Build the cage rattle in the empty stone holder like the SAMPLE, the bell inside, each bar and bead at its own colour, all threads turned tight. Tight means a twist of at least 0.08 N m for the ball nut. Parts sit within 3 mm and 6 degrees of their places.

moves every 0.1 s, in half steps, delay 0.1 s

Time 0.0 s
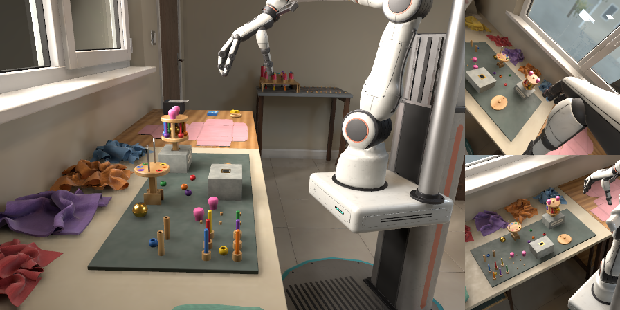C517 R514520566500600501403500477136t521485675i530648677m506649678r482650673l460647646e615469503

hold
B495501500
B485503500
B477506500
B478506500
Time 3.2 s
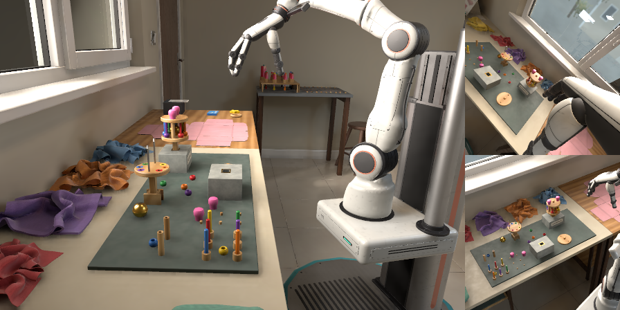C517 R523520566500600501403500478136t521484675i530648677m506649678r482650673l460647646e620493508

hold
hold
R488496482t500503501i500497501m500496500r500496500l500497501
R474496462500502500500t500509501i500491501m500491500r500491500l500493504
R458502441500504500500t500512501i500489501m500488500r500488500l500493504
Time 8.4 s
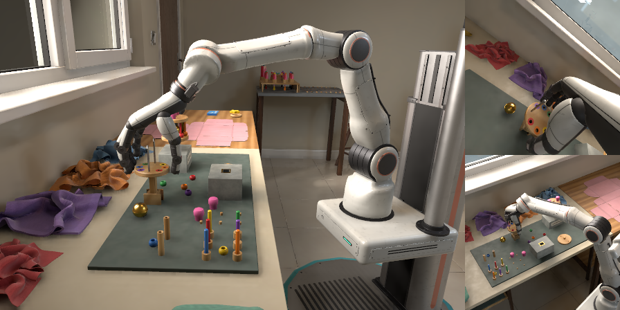C517 R449573463500600500400500502095t522507677i530623678m506624678r482625673l461619655e580500504

Rt500504500i500495500m500495500r500495500l500494500
Rt500504500i500495500m500495500r500495500l500494500
Rt500499500i500499500m500495500r500495500l500494500
Rt500499500m500495500r500495500l500494500
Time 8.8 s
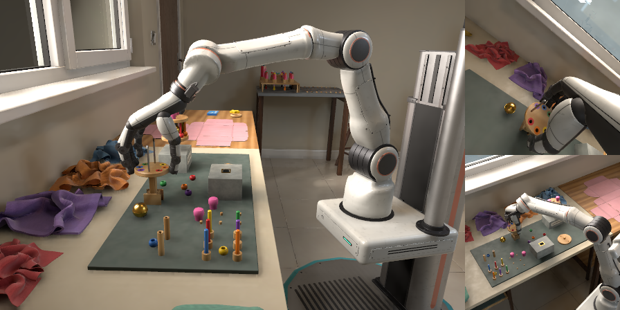C517 R449573463500600500400500502085t521511677i530617678m506618678r482618673l461611655e580500504

Rm500495500r500495500l500494500
Rt500502500m499500500r500496500l500507500
Rt500510500i500496500m500499500r500497500
Rt500517499i500492500m500497499
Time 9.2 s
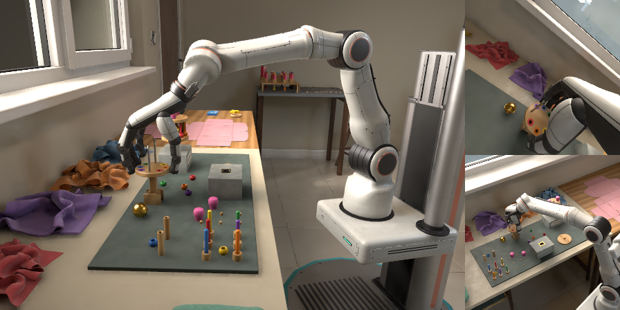C517 R449573463500600500400500502084t521510677i530616678m506614678r483612673l461606655e580500504

Rt501520499i500490500m501495499
Rt501518499i500490499m500494499
Rt501519499i500487499m500491499r500497500l500497500
hold
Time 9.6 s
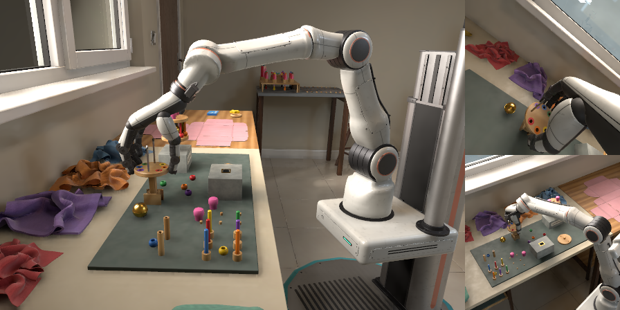C517 R449573463500600500400500502081t521514677i530616678m506615678r483611673l461613655e580500504

hold
R503480501
R503458501
R507442503
